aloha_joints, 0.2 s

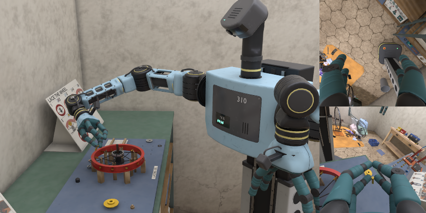R joints 91 84 -107 77 -20 92 134, 409 -371 207, -2 92 -39, 88 20 43, 0, tips 19 -8 131, 19 6 131, -19 11 132, -19 -11 132. L joints 103 88 -75 127 -72 111 -48, 332 340 294, 0 0 -100, 0 -100 0, 112, tips 19 66 131, 19 -66 131, -19 -66 131, -19 66 131. Torso joints 712. Base. Camera 870 684 683, -54 -79 -30, -82 57 -2
[1.793, 1.535, -1.314, 2.217, -1.262, 1.943, -0.830, 1.00, 0.019, 0.066, 0.131, 0.019, -0.066, 0.131, -0.019, -0.066, 0.131, -0.019, 0.066, 0.131, 1.587, 1.467, -1.869, 1.340, -0.356, 1.607, 2.346, 0.00, 0.019, -0.008, 0.131, 0.019, 0.006, 0.131, -0.019, 0.011, 0.132, -0.019, -0.011, 0.132, 0.712, 0.000, 0.000, 0.000]

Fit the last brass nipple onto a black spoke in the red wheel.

[1.793, 1.535, -1.314, 2.217, -1.262, 1.944, -0.830, 1.00, 0.019, 0.066, 0.131, 0.019, -0.066, 0.131, -0.019, -0.066, 0.131, -0.019, 0.066, 0.131, 1.591, 1.397, -1.812, 1.259, -0.498, 1.686, 1.907, 0.00, 0.019, -0.007, 0.130, 0.019, 0.004, 0.130, -0.019, 0.006, 0.130, -0.019, -0.006, 0.131, 0.712, 0.000, 0.000, 0.001]
